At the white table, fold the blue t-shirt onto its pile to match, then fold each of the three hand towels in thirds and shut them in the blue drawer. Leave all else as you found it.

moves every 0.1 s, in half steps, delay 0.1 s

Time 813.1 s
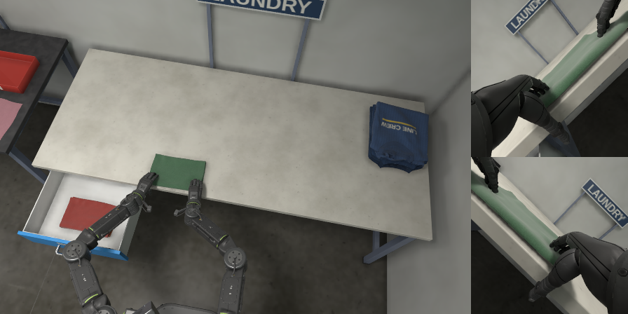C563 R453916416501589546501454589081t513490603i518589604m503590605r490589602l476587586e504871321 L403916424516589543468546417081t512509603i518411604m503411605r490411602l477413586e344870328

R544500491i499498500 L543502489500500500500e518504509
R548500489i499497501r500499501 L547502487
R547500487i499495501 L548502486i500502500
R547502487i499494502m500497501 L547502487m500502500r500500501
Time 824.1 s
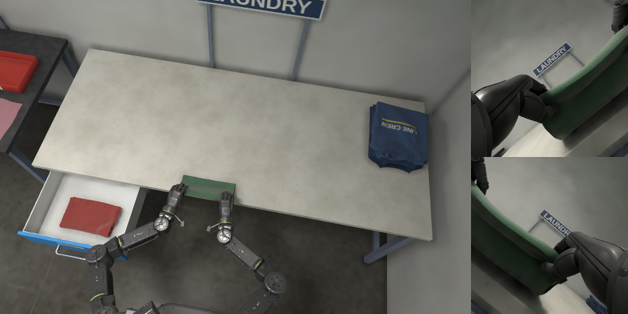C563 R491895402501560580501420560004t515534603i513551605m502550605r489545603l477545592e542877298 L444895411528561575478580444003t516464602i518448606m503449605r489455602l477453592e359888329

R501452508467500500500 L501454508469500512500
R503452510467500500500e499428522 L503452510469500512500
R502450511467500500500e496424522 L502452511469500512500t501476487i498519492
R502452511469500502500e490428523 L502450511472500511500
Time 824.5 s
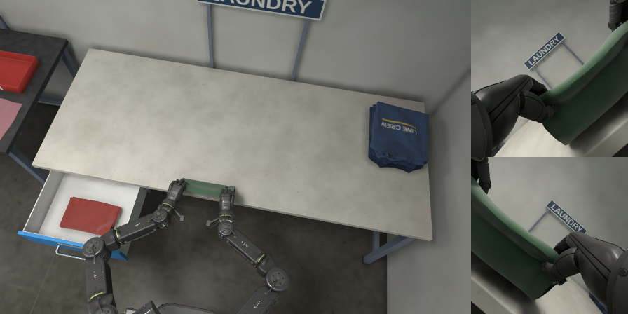C563 R491889403501572569501431572004t515534603i513551605m502549605r489545603l477545592e543870300 L444889412524572565474569433003t516465602i518448605m503449605r489455602l477453592e359880333

R502450511469500502500t502527485e490426520 L502452511472500511500
R503452512469500502500e484432521 L502450511472500511500
R502450511467500500500 L503450512470500513500l500501500
R501456508473500500500 L503456510474500511500m501508497
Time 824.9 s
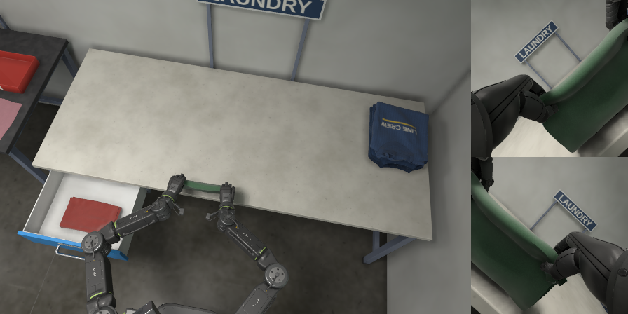C563 R492883405501583556502444583004t515534603i513551605m502549605r489545603l477545592e541858303 L445883414520583552471556423002t515464602i513449605m503450604r489455602l477453592e362869337

R502470504i503481493 L502472504482500507500
R502484501490500500500
L498494499
Rt502528485m501491497r501498500l500499500 Li503519493r500501500
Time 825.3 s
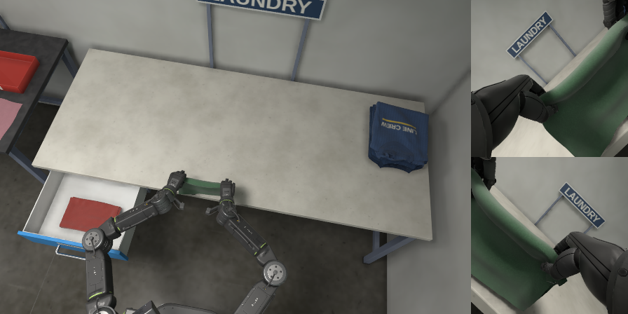C563 R492878406501588547501453588004t515533603i513550605m502549605r489545603l477545592e539851305 L445878415517588544468547418002t516465603i513449605m504450604r489455602l477454592e365862339

R500498497500500500500
Rm501491496
Rt502529484i503481492m501491496r500498499l500499500 Lt501474486m500508497
hold
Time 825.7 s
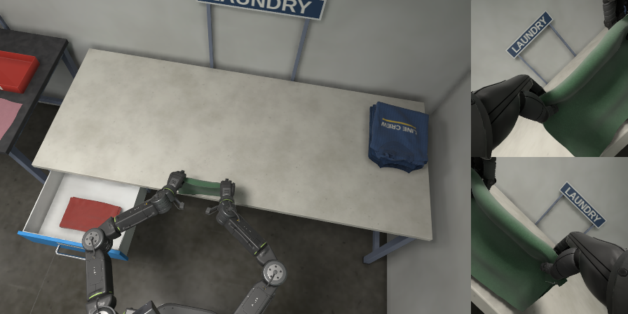C563 R492878406501588547501453588004t515533604i514550605m502548605r490544603l477544592e539851305 L445878415517588544468547418002t516465603i513450605m504451604r489456603l477454592e365862339

hold
Rm501491496 Lr500501500l500501500
Li503520492
hold
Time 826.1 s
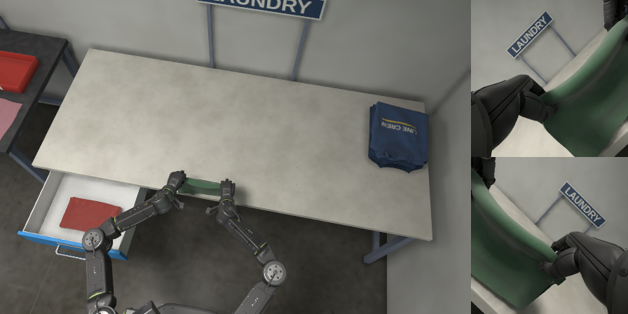C563 R492878406501588547501453588003t519533604i520549606m502548605r489543602l477544592e539851305 L445878415517588544469547418002t516465603i514449605m503451605r489456603l477455592e365862339

Lm501508497
Lt498474485m501506497r500501500l500501500
Li491517493
Lt497473485m500505498
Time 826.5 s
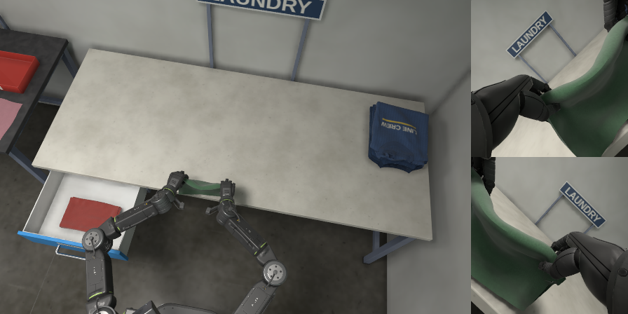C563 R492878406501588547501453588003t519533604i520549606m502548605r489543602l477544592e539851305 L445878415516588544469547417000t521465603i525451606m504455603r489457603l477456592e365862339

Li494520492
Li501522491
hold
Lm500505498r500501500
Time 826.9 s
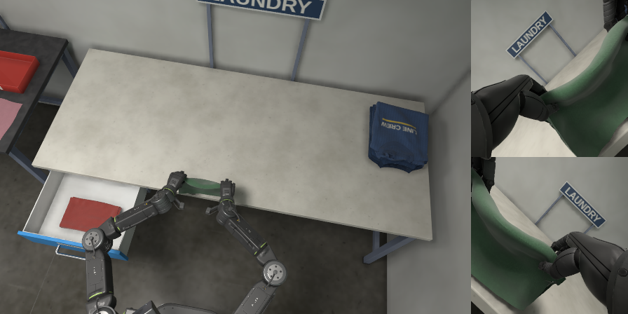C563 R492878406501588547501453588003t519533604i520549606m502548605r489543602l477544592e539851305 L445878415517588544469547418000t518464603i515448606m503456603r489457603l477456592e365862339

hold
hold
Ll500501500
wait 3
R497488490490500500500 L497488490490500503500
R496480479482500501500 L497478480482500507500
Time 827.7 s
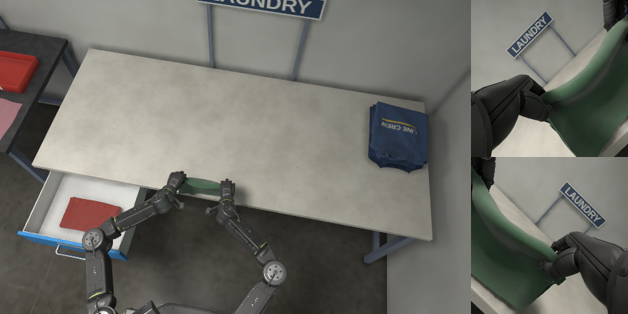C563 R492878406501588547501453588003t519533604i520549606m502548605r489543602l477544592e539851305 L445878415517588544468547417000t517464603i513448606m503456603r489458603l477457592e365862339

R493478470479500502500 L494478468481500508500
R491486458482500501500 L493484460482500507500
R491492456484500501500t499530484r500499500 L491492456485500506500i503522491
R490496453486500499500m501491496 L489496454486500505500
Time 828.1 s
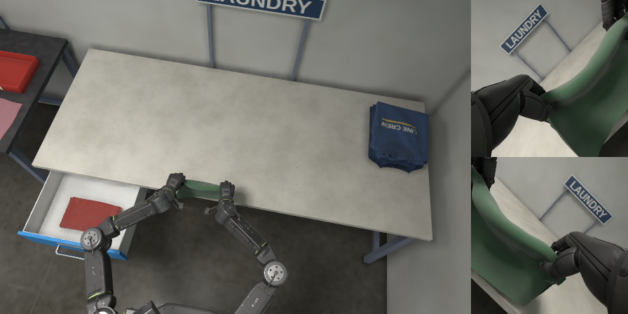C563 R491876401500593537502463593003t519532604i520549606m502547605r489543602l477544592e539848305 L444876410513593535467537413000t517464603i514448606m503456603r489458603l477457592e365858339

R489498454486500499500 L490498453488500506500
R490498453487500500500r500499500l500499500e508484489 L490498453489500504500
R489502452487500500500 L491502451489500504500t498473485e484492495
R490506450490500500500 L490506453489500504500i499522491
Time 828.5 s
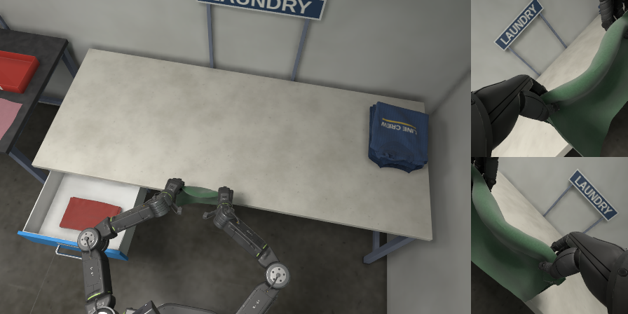C563 R489876394500595531502469595003t519532604i520549606m502547605r489542603l477543592e541846303 L443876403511595529466531411000t519464603i517449606m503456603r489458603l477457592e362857338

R490508450490500500500 L490508450489500504500
R490510450490500500500 L490510450490500503500
R490510450490500500500 L490510450490500503500m501505498e482490494
R489510452490500500500t499531483e509498492 L490510450490500503500r500501500e480478493
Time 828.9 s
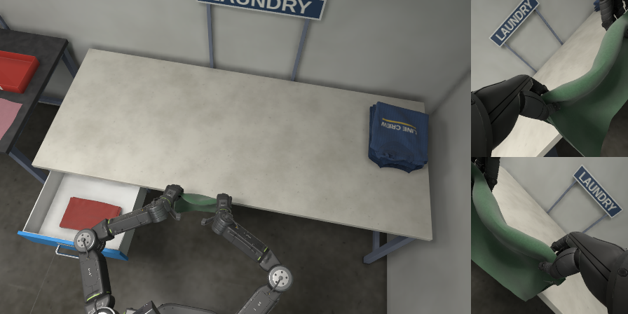C563 R488877386500597526502474597003t519532604i520548606m502547605r489542603l477543592e543845301 L441877395509597524466526410000t521464603i520449607m503456603r489458603l477457592e359856337

R490510450490500500500 L490510450492500504500e483466492
R490512450490498500500i496482492 L490512450492500504500l500501500e483466492
R490512450490500500500 L490512450492500504500i496522490e480462490
R490510453490500500500 L490510453490500503500e484462491
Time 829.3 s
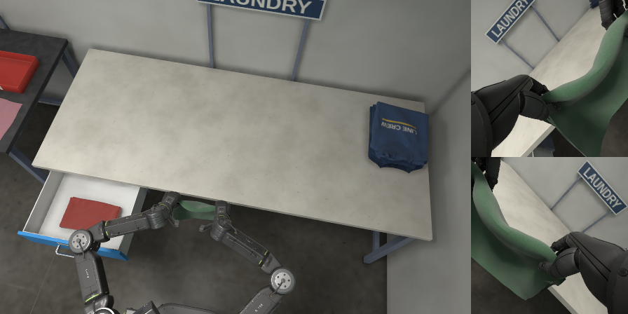C563 R486879378500598521502479598003t519532604i520548605m502547605r489542603l477543592e545845299 L440879387507598520465521409000t521464603i520449607m504457603r489459603l477457592e356852336

R494508465 L492508464t497472484
hold
hold
hold
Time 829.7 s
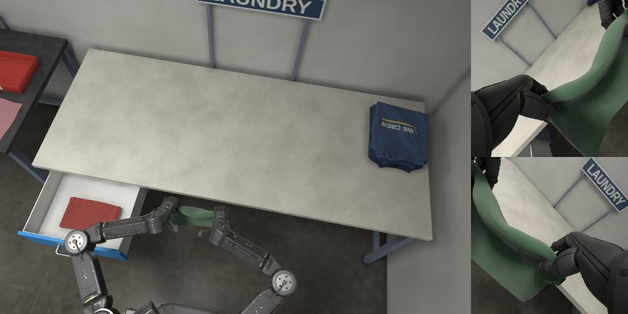C563 R485881373500598518502482598003t519532604i520548605m502547605r489542603l477543592e547845297 L439881382506598517465518408000t520464603i519449607m504457603r489459603l477458592e354848335

hold
hold
hold
B500503500
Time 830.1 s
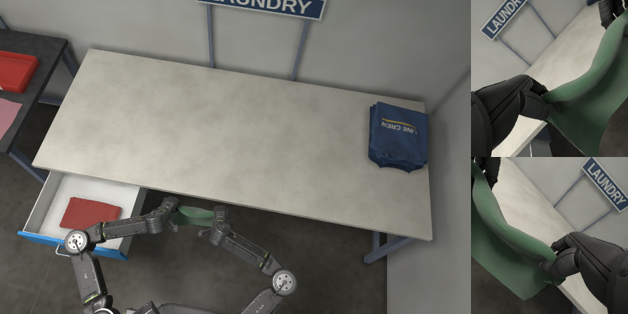C563 R485881373500598518502482598003t519532604i520548605m502547605r489542603l477543592e547845297 L439881382506598517465518408000t520464603i519449607m504457603r489459603l477458592e354848335

B500510500
R497498498 B500518500
B500526499
B500534499
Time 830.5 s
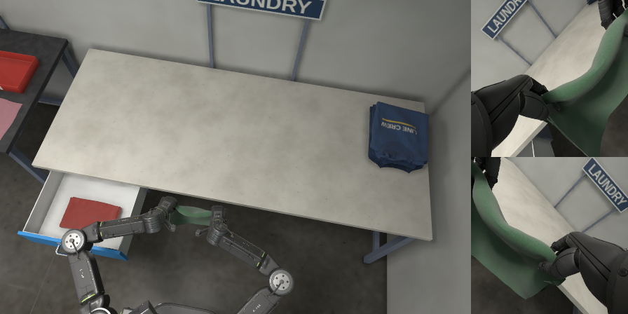C563 R481881374500598518502482598003t519532604i520548605m502547605r489542603l477543592e543845298 L434881383506598517465518408000t520464603i519449607m504457603r489459603l477458592e350848335

B500542499
B500548500
B500554499
B500559499
